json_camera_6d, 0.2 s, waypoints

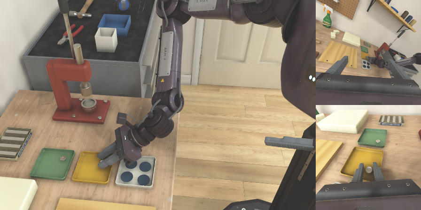R -164 163 927, -80 54 26, -21 -66 72, 25. L 180 118 515, -88 -7 48, 26 -91 34, 110. Camera 766, 0 -74 -68
{"right": {"position": [-0.164, 0.163, 0.927], "rotation": [-0.558, -0.526, -0.642, -0.212, -0.658, 0.723], "gripper": 0.025}, "left": {"position": [0.180, 0.118, 0.515], "rotation": [-0.410, -0.416, -0.812, 0.257, -0.907, 0.335], "gripper": 0.110}}

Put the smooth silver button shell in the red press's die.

{"right": {"position": [-0.163, 0.162, 0.928], "rotation": [-0.563, -0.521, -0.642, -0.212, -0.660, 0.721], "gripper": 0.025}, "left": {"position": [0.180, 0.118, 0.515], "rotation": [-0.409, -0.416, -0.812, 0.257, -0.906, 0.335], "gripper": 0.110}}
